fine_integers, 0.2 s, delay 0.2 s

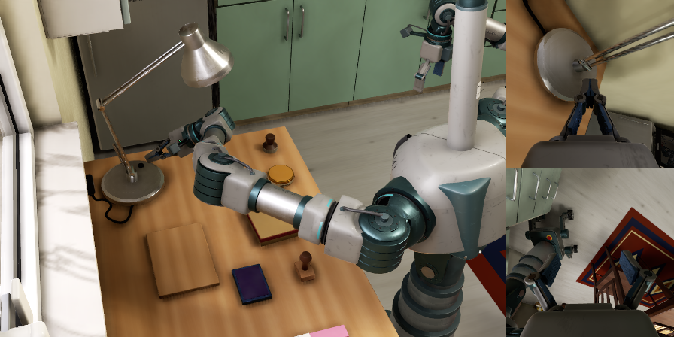R 300 -416 208, 0 0 -100, 0 -100 0, 96. L 749 203 85, 66 52 -55, 67 -8 74, 0. Base. Camera -277 971 1148, 49 -57 -66, -75 -66 0
30025,-41600,20800,-31373,9,-20,9600,74877,20324,8450,16781,19911,13798,0,0,0,0

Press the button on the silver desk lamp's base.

30010,-41566,20815,-31371,6,-15,9600,79205,19391,6606,13464,21095,10423,0,18,7,-1
